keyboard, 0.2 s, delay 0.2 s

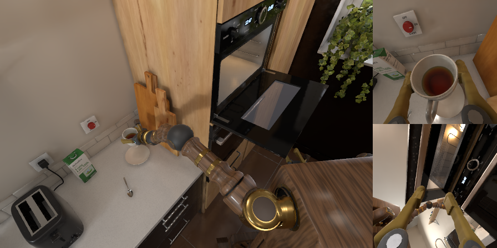R 509 866 616, -51 -79 33, -61 60 51, 44. L -343 820 718, -75 45 49, 54 0 84, 87. Camera 1901, -3 72 69, 100 4 0

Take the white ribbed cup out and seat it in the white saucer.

R> f19 L> f20 x10
